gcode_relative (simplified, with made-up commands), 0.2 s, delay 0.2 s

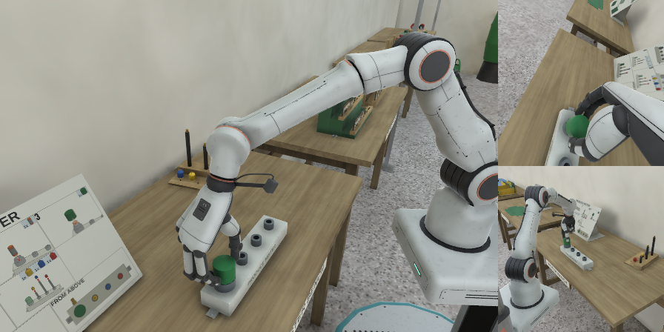R 667 183 105, -21 -20 -96, 66 69 -29, 49, tips 21 31 176, 34 101 178, 9 101 178, -14 58 82, -30 58 75. Base. Camera 586 794 697, 3 -88 -48, -100 -4 1

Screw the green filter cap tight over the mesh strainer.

G91 G1 X0.0 Y-0.3 Z0.7 A-0.3 B0.2 C-14.9 S33.8
M100 (ring) 0.0 1.0 -1.0
M100 (little) -0.4 0.5 -1.1
